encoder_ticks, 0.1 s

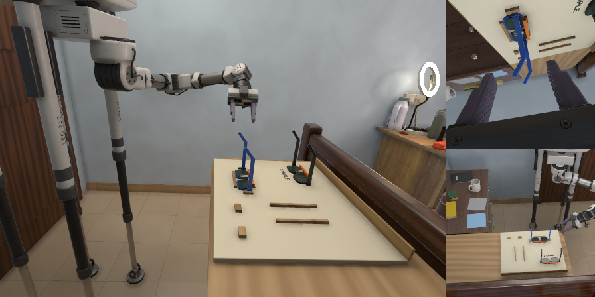R joints -84 81 81 112 54 72 -123, 668 53 169, 11 -76 -64, 99 14 0, 60. Torso joints 663. Base. Camera 677 -741 348, -9 93 -35, 99 12 6
1093,2969,2970,3324,2662,2870,653,60,663,0,0,2048

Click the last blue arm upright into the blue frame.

done
